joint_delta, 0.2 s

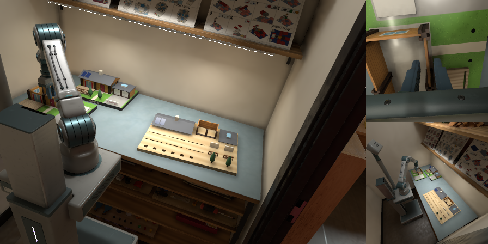R joints -53 42 -4 87 3 50 -42, 428 448 96, 1 0 -100, -100 -1 -1, 21. Torso joints 546. Base. Camera -572 -520 854, 82 17 -55, 29 -94 15

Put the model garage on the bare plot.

R502456472544518502517500 B500500500
